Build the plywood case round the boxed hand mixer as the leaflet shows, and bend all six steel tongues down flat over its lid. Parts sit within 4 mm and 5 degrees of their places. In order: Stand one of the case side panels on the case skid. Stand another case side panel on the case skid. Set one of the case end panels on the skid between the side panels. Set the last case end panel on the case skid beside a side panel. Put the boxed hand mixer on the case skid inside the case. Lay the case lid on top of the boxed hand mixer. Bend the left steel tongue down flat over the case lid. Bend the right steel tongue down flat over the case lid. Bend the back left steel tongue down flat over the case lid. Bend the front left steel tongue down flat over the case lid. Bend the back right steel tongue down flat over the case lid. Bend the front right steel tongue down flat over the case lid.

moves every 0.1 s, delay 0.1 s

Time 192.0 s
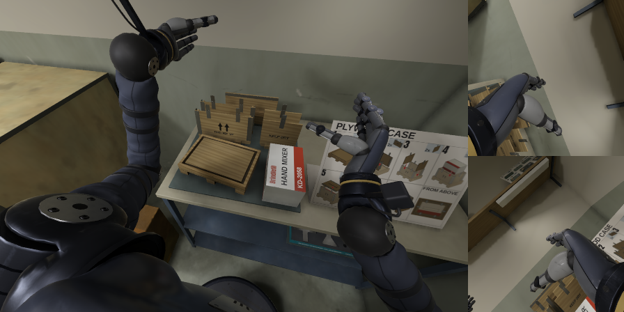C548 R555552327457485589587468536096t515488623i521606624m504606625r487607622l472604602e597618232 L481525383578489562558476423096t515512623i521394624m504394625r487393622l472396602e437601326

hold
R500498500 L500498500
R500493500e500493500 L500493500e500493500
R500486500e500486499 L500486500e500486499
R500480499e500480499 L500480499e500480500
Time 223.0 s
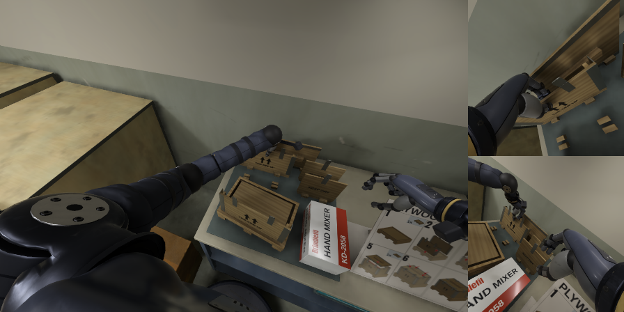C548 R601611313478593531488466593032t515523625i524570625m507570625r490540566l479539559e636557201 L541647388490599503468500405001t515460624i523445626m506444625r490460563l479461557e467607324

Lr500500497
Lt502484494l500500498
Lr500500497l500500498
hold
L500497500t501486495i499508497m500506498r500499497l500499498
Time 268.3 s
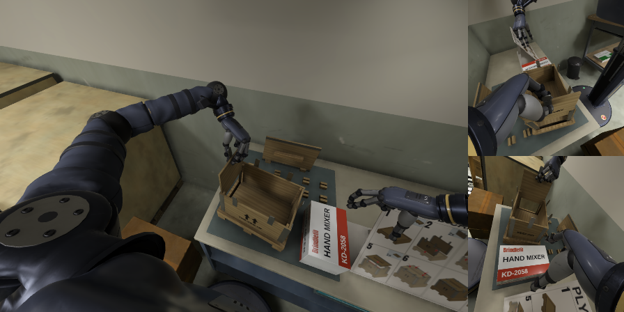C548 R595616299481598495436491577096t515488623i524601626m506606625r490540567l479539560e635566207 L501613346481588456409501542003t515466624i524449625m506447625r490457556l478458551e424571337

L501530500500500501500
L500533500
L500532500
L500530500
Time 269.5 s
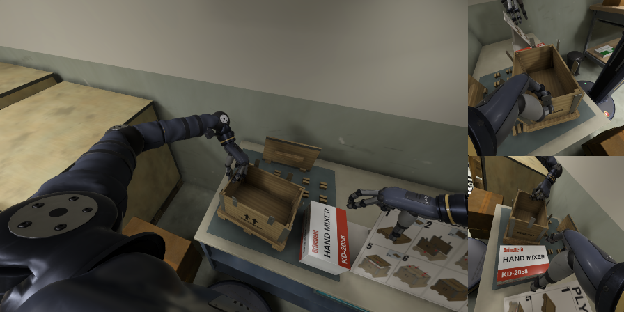C548 R595616299481598495436491577096t515488623i524601626m506606625r490540567l479539560e635566207 L501638346480588456409501542003t515466624i524449625m506448625r490457556l478458551e428580336

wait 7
Lt501490497i499504498m500504498
Lt501496499i500502499m500502499
Lt500501500i500499500m500499500
Lt500502500i500498500m500498500
Lt500503500i500497500m500497500
Lt500503500i500496500m500496500
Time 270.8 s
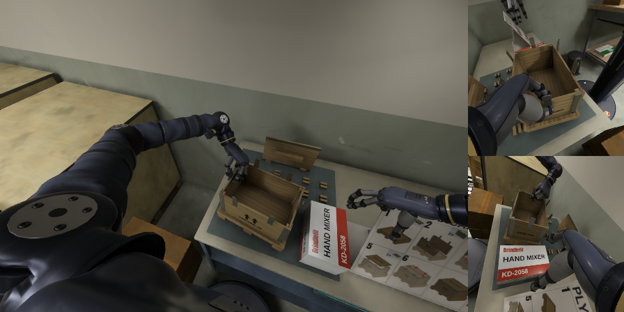C548 R595616299481598495436491577096t515488623i524601626m506606625r490540567l479539560e635566207 L501638346481588457409501542008t516469624i524447625m506446625r490457556l478458551e428580336

Lt500504500i500491500m500493500r500501504l500502504
Lt500502500m500494500
Lt500498500r500502507l501502508
hold
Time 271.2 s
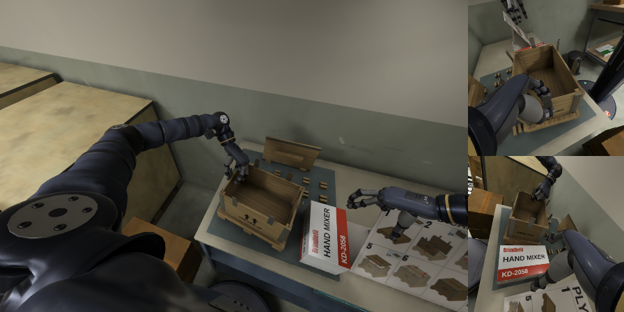C548 R595616299481598495436491577096t515488623i524601626m506606625r490540567l479539560e635566207 L501638346481588457409501542018t516472624i524438625m506439625r490459560l478460555e428580336

Lm500499500r500500504l500500507
Lr500500503l500500506
Lr500500504l500500505
Lr500500504
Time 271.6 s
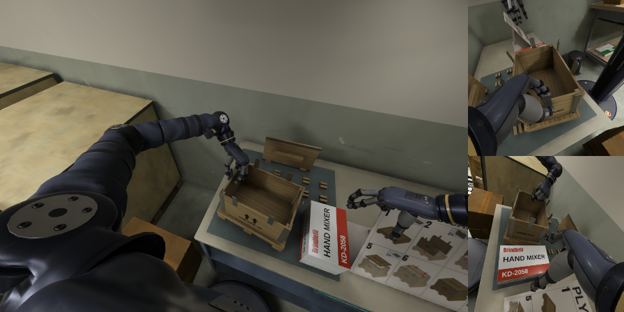C548 R595616299481598495436491577096t515488623i524601626m506606625r490540567l479539560e635566207 L502638346481588457409501542017t516469624i524438625m506438625r490459564l479461561e428580336

Lr500500504
Lr500501504l500500502
hold
hold
Ll500499500
Lr500499503l500499499
hold
Ll500500499
Lr500499502
Ll500501498
hold
Ll500500498
Ll500500499
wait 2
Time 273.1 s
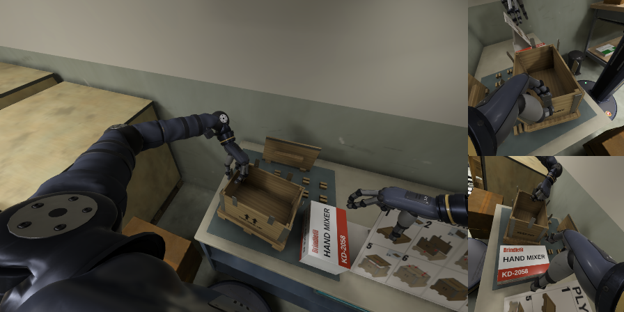C548 R595616299481598495436491577096t515488623i524601626m506606625r490540567l479539560e635566207 L502638346481588457409501542017t516469624i524438625m506438625r490460566l479461560e428580336

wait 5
Ri500505498
Rt501496498i500510496m500502499r500500501
Rt500488494i499514494m499510495r499503517l501499507
Rt499481489i498524486m499518489r496529543l498509532
Rt498481487i498521486m498518487r496569543l494545544
Rt499488490i499517486m499511491r498580520l489580520
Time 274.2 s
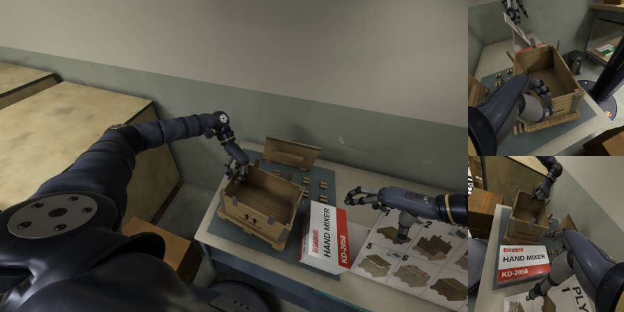C548 R595616299481598495436491577096t514470613i521622616m505622615r487568610l477549594e635566207 L502638346481588457409501542017t516469624i524438625m506438625r490460566l479461560e428580336

Rt501494494m499508493r501557497l490573494 Lr499499503
Rt501497496i500504495l497539482
Rr501512494l502511490
R500501501t500501501i500499501m500500501r500506498l502505495 L499503499t499505500i500494500m500494500
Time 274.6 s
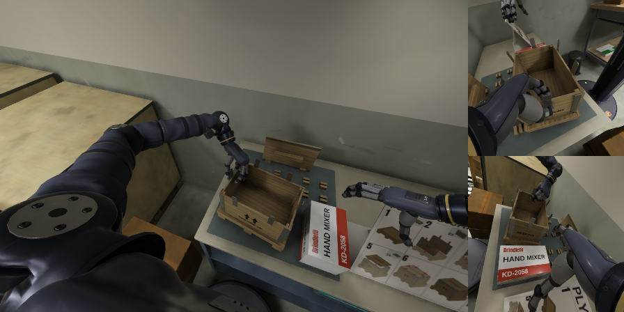C548 R595616299481598495436491577096t515464606i521630607m504630608r488626607l469621588e635566207 L502638346481588457409501542017t516469624i524438625m506438625r490460566l478461560e428580336

R499504501500498499500m500499501 L499500499t499507500i500492500m500492500
R498509501501495498500i500499500r500499501l500500499 L499495499r500500503
R495516501502490497500t500503502i500497502m500498501r500498501 L499485500
R493521501502486496500t500503503i500497503m500497503r500497502l500499501 L499473500t500502500i500498500m500498500r501500500
